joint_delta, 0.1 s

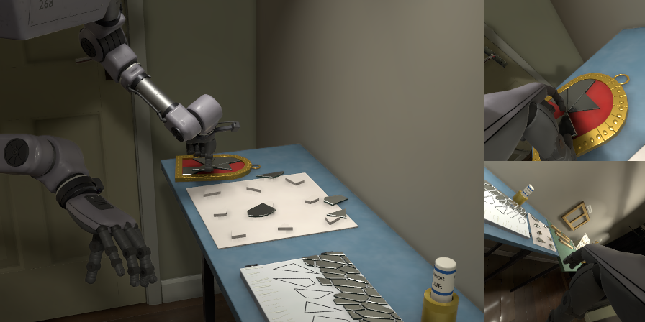R joints -34 8 132 159 47 -168, 331 -243 971, 25 -33 -91, 96 -1 27, 96, tips 15 -12 123, 26 105 124, 5 106 125, -16 106 122, -40 102 103. L joints -41 24 98 -6 -83 141, 67 508 823, 0 1 -100, 59 -80 -1, 26, tips 14 -19 109, 23 -74 110, 5 -45 63, -12 -43 56, -28 -40 51. Torso joints 702. Base. Camera 906 -954 1539, -41 83 -38, 90 45 -1

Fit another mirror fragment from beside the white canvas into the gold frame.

L504498496501494506485t504481494i499518492m500500501r500500500l500500500 B500500500
